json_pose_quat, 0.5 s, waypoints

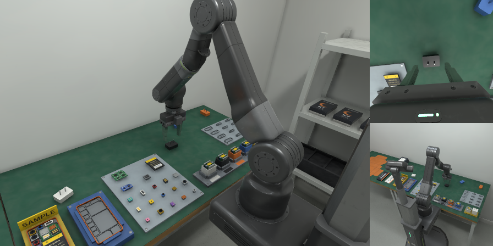R 541 -25 66, 1 0 -100, -2 -100 0, 68. Base. Camera -154 569 643, 63 -61 -48, -66 -74 6
{"arm": {"position": [0.541, -0.025, 0.066], "rotation": [0.001, 1.000, -0.010, 0.003], "gripper": 0.068}, "base": [0.000, 0.000, 0.000]}

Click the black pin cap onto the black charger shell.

{"arm": {"position": [0.541, -0.024, 0.032]}, "base": [0.000, 0.000, -0.001]}
